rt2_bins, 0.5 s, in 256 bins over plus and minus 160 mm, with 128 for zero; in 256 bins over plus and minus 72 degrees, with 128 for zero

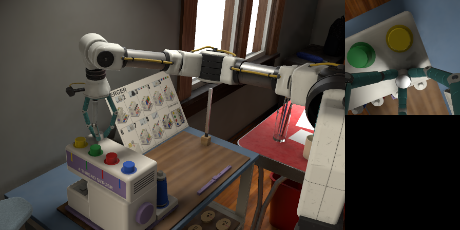R 692 -103 1054, 0 -1 -100, 39 -92 1, 19, tips 0 -15 198, 14 8 199, -14 8 199. Base. Camera 67 786 1668, 35 -83 -44, -91 -41 4

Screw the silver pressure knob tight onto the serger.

0 128 128 128 129 127 66 211 128 128 128 127 128 128 129 129 128 128 128 128
